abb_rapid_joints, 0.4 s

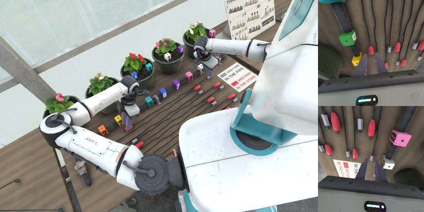R joints 91 6 -105 54 -99 86 -66, 612 -133 49, 14 -31 -94, 90 43 0, 26. L joints 102 59 -116 110 -95 93 -15, 386 375 49, -15 32 -94, -91 -42 0, 30. Torso joints 377. Base. Camera -63 194 813, 56 0 -83, -17 -98 -12
T_ROB_R: MoveAbsJ [90.6,6.2,-105.2,54.5,-99.1,86.2,-65.5], vmax, fine, tool0;
T_ROB_R: g_MoveTo 25.7;
T_ROB_L: MoveAbsJ [101.6,59.3,-115.8,110.3,-95.4,93.0,-14.8], vmax, fine, tool0;
T_ROB_L: g_MoveTo 30.2;
Set_torso [377.5];
Set_base [0.0,0.0,0.0];

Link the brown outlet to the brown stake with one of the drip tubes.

T_ROB_R: MoveAbsJ [87.7,5.3,-106.3,52.9,-100.4,83.6,-65.2], vmax, fine, tool0;
T_ROB_L: MoveAbsJ [97.7,58.0,-116.7,108.2,-98.0,89.4,-14.4], vmax, fine, tool0;
Set_base [-0.1,0.0,0.0];
